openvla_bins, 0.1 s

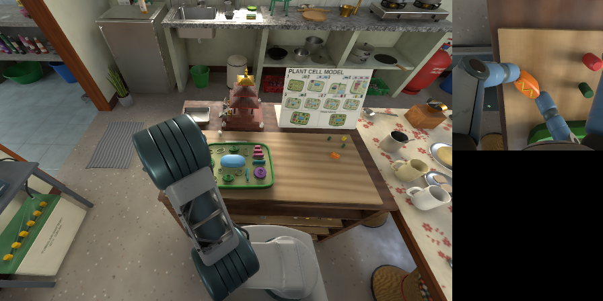R -191 149 767, 0 60 80, 72 -56 42, 34, tips 0 -26 158, 123 0 139, 0 27 158, -123 0 139. Base. Camera 741, 0 -60 -80

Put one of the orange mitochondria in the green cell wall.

128 128 127 128 128 128 31 128 128 128 128 128 128 128 128 128 129 128 129 128 128 128
